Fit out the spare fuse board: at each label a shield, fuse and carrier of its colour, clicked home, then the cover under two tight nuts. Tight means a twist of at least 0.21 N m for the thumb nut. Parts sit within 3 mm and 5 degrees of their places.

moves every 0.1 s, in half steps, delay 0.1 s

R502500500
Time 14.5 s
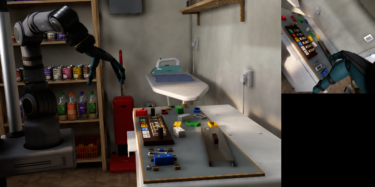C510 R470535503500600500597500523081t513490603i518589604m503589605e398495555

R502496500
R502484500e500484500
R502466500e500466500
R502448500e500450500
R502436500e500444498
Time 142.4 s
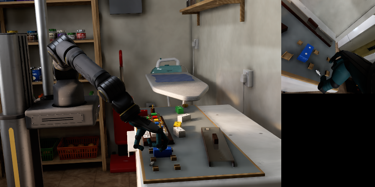C510 R503585482501600500596500471027t513512591i513567592m505536562e430511543

R500536500500520502500i501493500
R500550500500520500500t500502499i500497499m500500499
R500554500500514500500t499495500i500498500m500501500
R502548500t500499500i501495500m500500501
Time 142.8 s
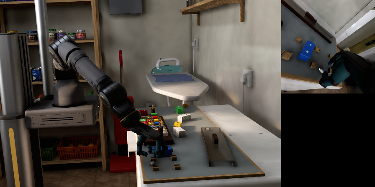C510 R503591482500600500593500462015t514520590i514559591m505537562e432511543

R502532502t500501500m500500501
hold
Rt501504500i500499500
Ri500498500
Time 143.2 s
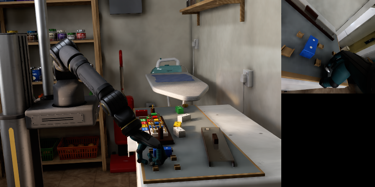C510 R503596482500600500592500460013t514520590i515555591m505537563e432514543

Rt501507498i501492497m500500498
Rt500501500i499500500m500500499
Rt500503500i500496500
Rt500502501i500497502m500500501
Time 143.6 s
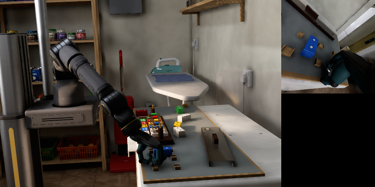C510 R503597482500600500592500460007t515525590i515551591m505537562e432514543

Rt500503501
Rt500504500i501495500
Ri501495500
R500500500t500504500i501495500
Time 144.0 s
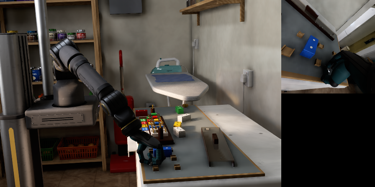C510 R503596482500600500592500460001t515528591i516547592m505536562e432514543

Rt500499500i500499500
Rt501504498i501496497m500500499
Rt501508495i501492494m500500497
Rt501511494i501491494
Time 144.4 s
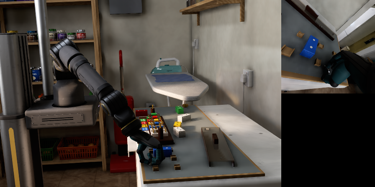C510 R503596482500600500592500460000t515529591i516545591m505537562e432514543

R502498500t501509495m500500497
R502494500t501510495i502490494m500500497
R502484500500498500500
R502470500500492500500m500500497
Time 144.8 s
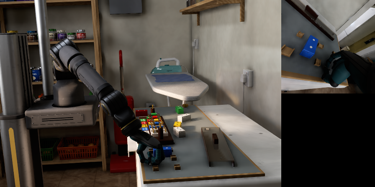C510 R503596482500600500592500460000t514530590i518544591m505537558e432514543

R502448502502476502500
R501422506503456505500
R504400515505436507500m500500498
R506386527505422509500
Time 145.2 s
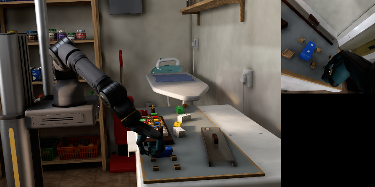C510 R503588482498600501597502474000t514530590i516544592m505537556e432513543

R509386546504414511500
R513394571502410512500t502510496m500501498
R516414594502410512500
R519438612500410512500
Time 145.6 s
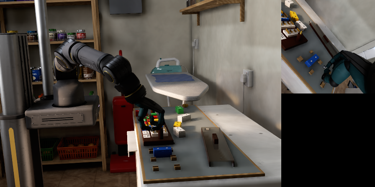C510 R505570490492600500598507520000t515530590i516544592m505537554e436515544

R521462625500410512500
R522482633498408512500
R522496635496408512500e515468521
R523504637496408512500
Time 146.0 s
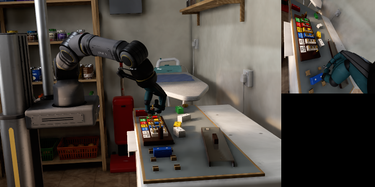C510 R508564508487599494576514564000t515530590i516544592m505538553e440509547

R522520633494410511500
R521538627493410509500
R516562608493412509500
R512582583493416507500
